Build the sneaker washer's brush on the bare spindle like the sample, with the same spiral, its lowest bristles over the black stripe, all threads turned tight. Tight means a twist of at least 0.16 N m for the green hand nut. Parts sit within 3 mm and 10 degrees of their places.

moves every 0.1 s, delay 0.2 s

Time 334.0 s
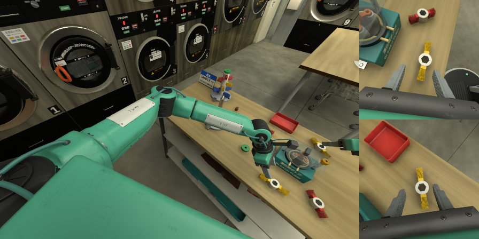C549 R679647335498584554600500504057e643605219 L595647299544582463436500423059e480586343

hold
L501503494
L503508489500502499500
L506515484500504500500
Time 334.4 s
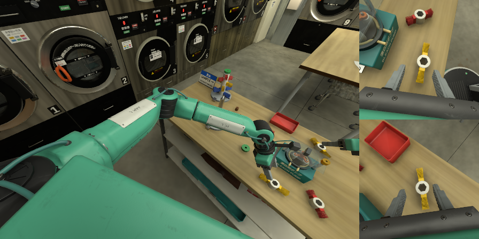C549 R679647334498584554600500504057e643605219 L595648299544582463435500424059e481587342

L507520483500504500500
L507522485
L506521490
L505517494
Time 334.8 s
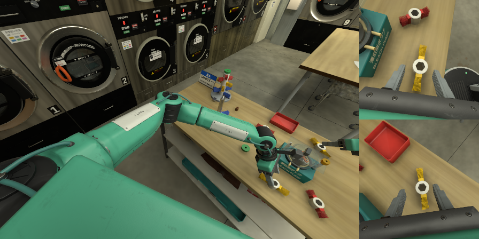C549 R679647334498584554600500504057e643605219 L598654293542582460432499427059e486592338

L504514495
L502508497501500500500
hold
hold
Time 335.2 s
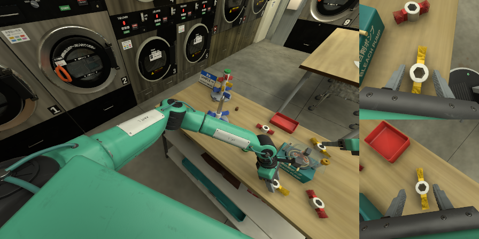C549 R679647335498584554600500504057e643605219 L600662290542582461432500427059e488596335

hold
L498498500500500500460
L499498500500500500460
L499499499500500500460
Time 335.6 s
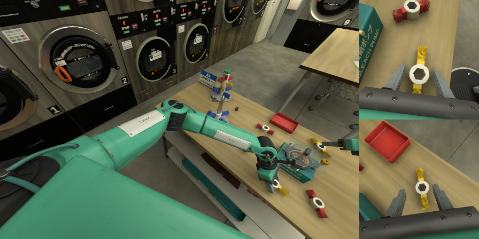C549 R679647335498584554600500504057e643605219 L600662290542582461432500427047e488595335

L499499499500500499490
L499495499500499499490
L499487500500497500490
L499473501500491500500
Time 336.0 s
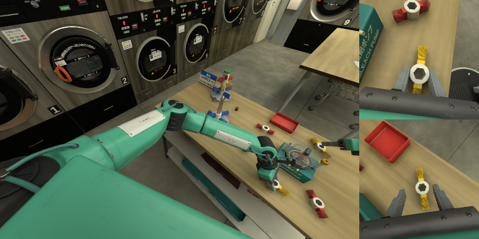C549 R679647335498584554600500504057e643605219 L600662290542582461432500427037e488595335

L499459503500483500500
L496454511500476500500
L490458524499472500500
L484465535499470500500
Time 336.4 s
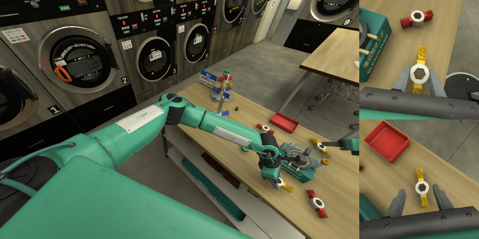C549 R679647335498584554600500504057e643605219 L600650291548582469446500416037e486584340

L480470542499470500500
L478473545500470500500
L477475547500470501500e476485512
L476476548500470501500e478486510
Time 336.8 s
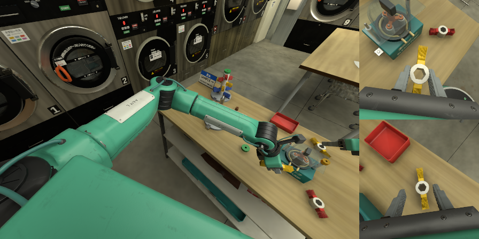C549 R679647335498584554600500504057e643605219 L594636307557582491485500401037e475575347

L475477549500469500500e477488509
L473478550500469500500e480490507
L472479551500470500500e482489506
L472479551500470500500
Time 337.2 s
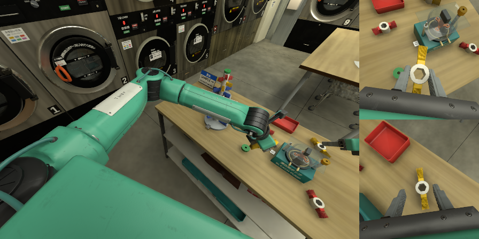C549 R679647334498584554600500504057e643605219 L584626327555582517529500404037e465570351

L471479551500470500500
L471479551500470501500
L470479552500470501500
L471479550500470500500e493488502
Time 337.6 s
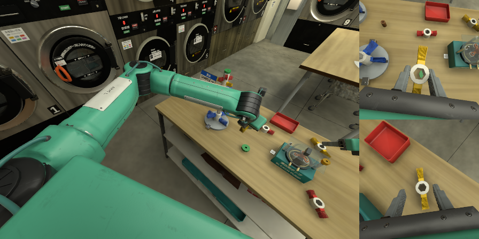C549 R679647334498584554600500504057e643604219 L573618349543582538567499425037e458565353

L471480547500471500500e497488501
L475483539500476501500e499488501
L482488527500483501500e501492501
L489493515501490500500e502498500
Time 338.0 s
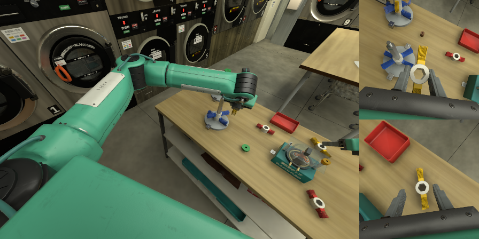C549 R679647334498584554600500504057e644605218 L562609369524582552591500459037e455560354

L495495506
hold
L499499499500500500500
hold
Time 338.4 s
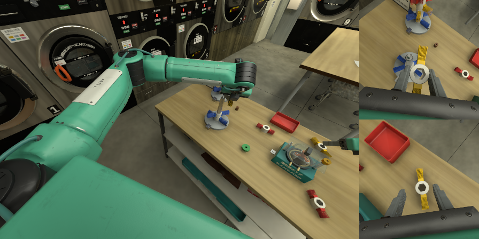C549 R679646334498584554600500504057e644604218 L558606375517582555596500471037e455558354

L498499503
L495499511
L492501520
L489504529
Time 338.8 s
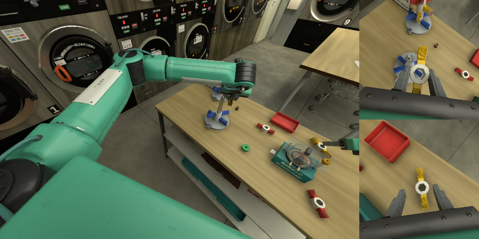C549 R679646334498584554600500504057e644604219 L558606377516582555596500471037e455559354

L489511527
L493519516
L496525506501499500500
L498527501
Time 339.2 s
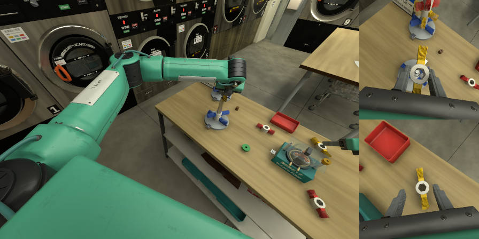C549 R679646334498584554600500504057e644604218 L555611387517582555596500471037e451561354

L499533499
L498543499
L498546499e505524496
L498543499e505521496
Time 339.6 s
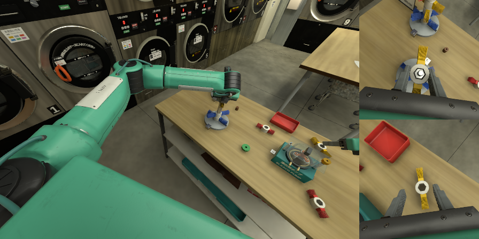C549 R679646334498584554600500503057e644604218 L555625388516582555596500472037e452569354

L498534499e504518496
L498525499e504514497
L497513499
hold
